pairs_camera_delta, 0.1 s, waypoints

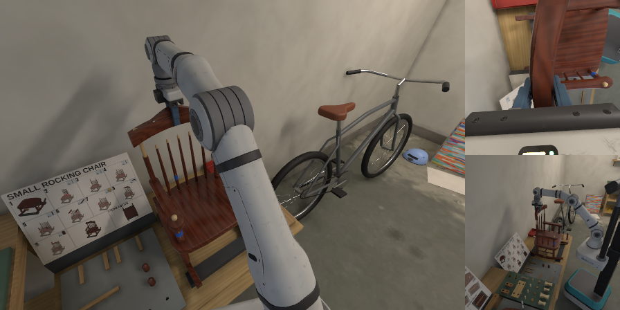R -205 -125 729, 0 77 64, 57 52 -63, 30. Base. Camera 907, 0 -77 -64

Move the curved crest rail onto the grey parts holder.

position x=+0 y=-7 z=-5 rotation rx=-0.1 ry=+0.0 rz=-0.1 grip=-30 | base forward=-1 left=+0 turn_left=+0.0
